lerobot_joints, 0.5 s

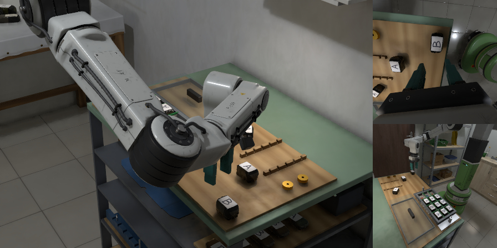R joints 85 66 -109 115 -119 85 105, 642 -112 102, 0 0 -100, -93 -36 0, 49. Torso joints 493. Base. Camera 73 -993 871, 41 75 -52, 88 -47 1
{"j1.pos": 84.8, "j2.pos": 66.2, "j3.pos": -108.5, "j4.pos": 115.4, "j5.pos": -119.3, "j6.pos": 84.6, "j7.pos": 105.1, "grip.pos": 53, "t1.pos": 493.3, "forward.pos": 0.0, "left.pos": 0.0, "turn_left.pos": 0.0}

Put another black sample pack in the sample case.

{"j1.pos": 89.5, "j2.pos": 63.7, "j3.pos": -109.1, "j4.pos": 109.1, "j5.pos": -121.5, "j6.pos": 82.4, "j7.pos": 110.9, "grip.pos": 53, "t1.pos": 493.3, "forward.pos": 0.0, "left.pos": 0.0, "turn_left.pos": 0.0}
